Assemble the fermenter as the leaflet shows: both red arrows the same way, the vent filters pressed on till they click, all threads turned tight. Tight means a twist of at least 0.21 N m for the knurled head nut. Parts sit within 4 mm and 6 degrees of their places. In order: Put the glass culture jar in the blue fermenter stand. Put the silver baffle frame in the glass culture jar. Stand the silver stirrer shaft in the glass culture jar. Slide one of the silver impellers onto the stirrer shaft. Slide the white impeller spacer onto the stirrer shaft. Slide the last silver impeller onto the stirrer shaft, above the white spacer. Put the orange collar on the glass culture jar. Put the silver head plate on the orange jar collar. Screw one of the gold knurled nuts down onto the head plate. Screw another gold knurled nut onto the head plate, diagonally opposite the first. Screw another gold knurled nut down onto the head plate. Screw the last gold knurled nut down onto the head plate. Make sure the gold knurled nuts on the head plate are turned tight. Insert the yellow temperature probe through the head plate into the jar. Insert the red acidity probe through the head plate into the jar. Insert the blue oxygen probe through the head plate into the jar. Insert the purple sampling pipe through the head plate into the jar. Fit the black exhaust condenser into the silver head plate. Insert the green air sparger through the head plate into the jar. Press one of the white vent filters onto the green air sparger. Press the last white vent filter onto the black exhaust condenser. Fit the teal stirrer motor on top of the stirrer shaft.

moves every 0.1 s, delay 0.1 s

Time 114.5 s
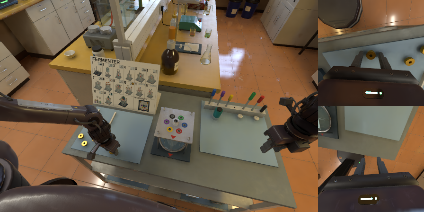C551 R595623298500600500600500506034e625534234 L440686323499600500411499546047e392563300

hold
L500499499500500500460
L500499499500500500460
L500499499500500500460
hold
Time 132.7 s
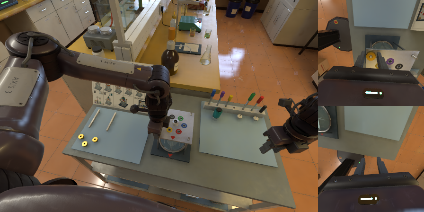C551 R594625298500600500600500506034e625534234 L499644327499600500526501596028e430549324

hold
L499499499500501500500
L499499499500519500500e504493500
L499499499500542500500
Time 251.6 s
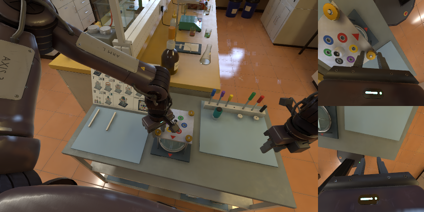C551 R594624298500600500600500506034e624534234 L499643327500600500416500445038e439529322

hold
L498491499
L499480499
L499471499
L502466498500497500503
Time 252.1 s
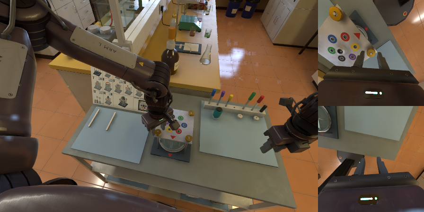C551 R594624298500600500600500506034e624534234 L499637326500600500416500446038e437527321

L520469494500488500500
L539476491500479500504
L551484489500473500500
L554492488500471500500
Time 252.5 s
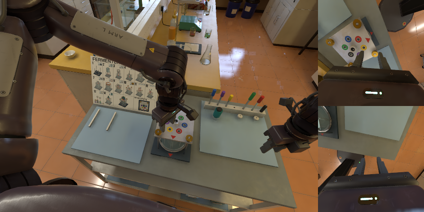C551 R595623298500600500600499506034e625534234 L511625324500600500431500428042e442522320

L549505488500474500500
L538518489500478500500
L520527494500487499500
L505530498500496499503
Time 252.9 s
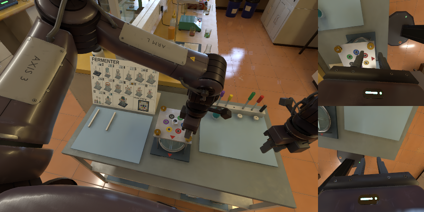C551 R594624298500600500600500506034e624534234 L530629319499600500461499408042e461528320

L497526500e507513502
L497520500
L499516500
L499513499
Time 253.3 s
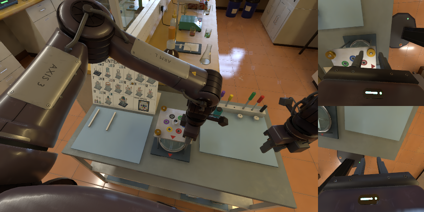C551 R594623298500600500600500506034e624534234 L531640319500600499463499407045e465534321

L498507499
hold
hold
L499499499
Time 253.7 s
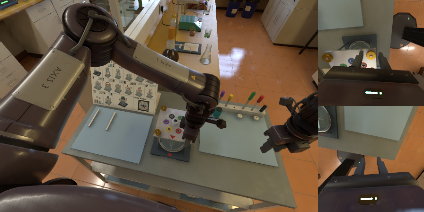C551 R594623298500600500600500506034e624534234 L531643319500600500462499407045e466536322

L499499499501500500460
L499499499501500500460
L499500499500500500460
L499500499500500499460
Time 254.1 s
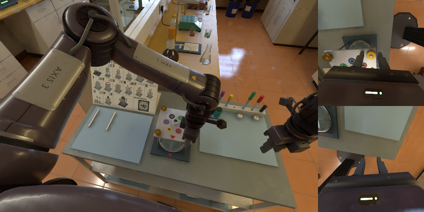C551 R594623298500600500600500506034e624534234 L531643319500600500462500407041e466536321

hold
L498499499500500500500
L498499499500504500500
L499499499500525500500
